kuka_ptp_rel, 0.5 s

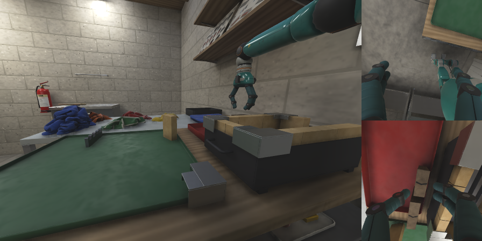R joints 107 73 -94 39 -71 91 -15, 579 -543 161, -1 0 -100, -100 -5 1, 47, tips 0 -32 145, 12 31 147, -12 31 147. L joints 112 114 -59 125 -55 108 -46, 301 364 303, 0 0 -100, 0 -100 0, 126, tips 0 75 145, 12 -74 147, -12 -74 147. Torso joints 436. Base. Head -26 12. Camera 187 -40 207, 88 -43 -20, -43 -90 0

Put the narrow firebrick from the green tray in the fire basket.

R: PTP_REL {A1 0.68, A2 4.96, A3 3.38, A4 10.68, A5 -2.72, A6 0.55, A7 -35.21}
R: GRIP(46.9)
